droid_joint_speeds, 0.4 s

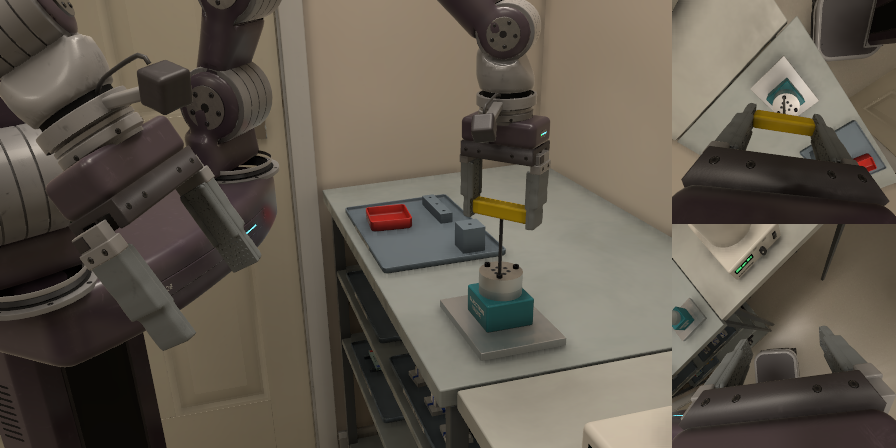R joints 27 -18 5 145 39 30 118, 322 -245 280, 47 11 -87, 8 -99 -8, 94. L joints 1 16 24 94 -1 46 74, 450 199 183, -1 1 -100, -97 26 1, 75. Torso joints 696. Base. Camera 601 -594 503, -40 83 -38, 91 41 -7

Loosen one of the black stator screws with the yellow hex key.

[0.00, 0.00, 0.00, 0.00, 0.00, 0.00, 0.00, 0.00, 0.00, 0.01, 0.00, -0.02, 0.00, 0.01, 2.20, 0.31, 0.000, 0.000, 0.000, 0.000]
